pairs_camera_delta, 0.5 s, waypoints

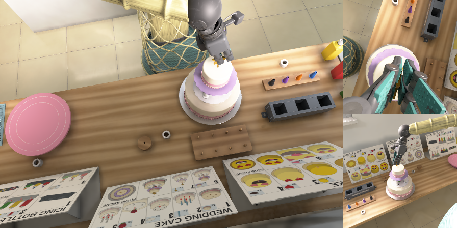R 165 -181 704, 42 24 88, 16 93 -33, 5. Base. Camera 915, -6 -33 -94

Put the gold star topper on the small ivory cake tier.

position x=+1 y=+2 z=+7 rotation rx=+0.0 ry=-0.1 rz=+0.0 grip=+20 | base forward=+0 left=+0 turn_left=+0.0
